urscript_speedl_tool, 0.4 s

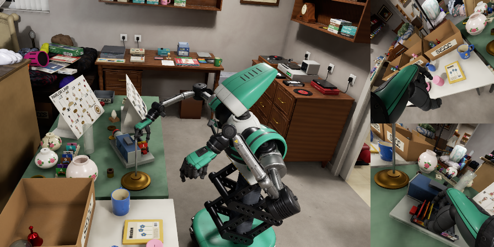R -178 879 1420, 2 96 -29, -85 -13 -51, 30, tips 15 16 124, 15 77 125, 6 46 63, -10 43 56, -22 41 51. L 83 657 841, -1 100 0, 94 0 34, 37, tips 15 -11 124, 15 -83 126, 6 -43 74, -10 -40 66, -21 -39 60. Base. Camera 1701, 4 46 89, 100 -8 0

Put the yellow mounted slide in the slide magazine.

speedl(in_tool([-0.001, -0.001, 0.001, 0.00, 0.00, 0.00]), a=5) # right
rq_move(163) # right
set_thumb([0.000, -0.024, 0.001]) # right
set_index([-0.002, 0.023, 0.002]) # right
set_middle([0.000, 0.000, 0.000]) # right
set_ring([0.000, 0.000, 0.000]) # right
set_little([0.000, 0.000, 0.000]) # right
speedl(in_tool([0.000, 0.000, 0.000, 0.00, 0.00, 0.00]), a=5) # left
rq_move(156) # left
set_thumb([0.000, 0.000, 0.000]) # left
set_index([0.000, 0.000, 0.000]) # left
set_middle([0.000, 0.000, 0.000]) # left
set_ring([0.000, 0.000, 0.000]) # left
set_little([0.000, 0.000, 0.000]) # left
set_base([0.000, 0.000, 0.000])
